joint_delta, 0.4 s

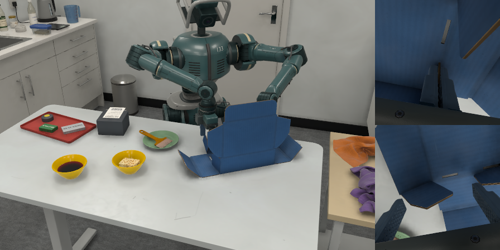R joints 113 24 -121 90 -68 70 -36, 495 -118 79, 0 0 -100, 100 3 0, 98. L joints 102 22 -117 80 -84 63 -122, 568 112 27, 20 0 -98, -3 100 -1, 2. Torso joints 323. Base. Camera 1720 -516 811, -86 22 -46, 26 97 -2

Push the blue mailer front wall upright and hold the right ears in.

R479474513416511524449500 L490498500490508502489498 B500500500
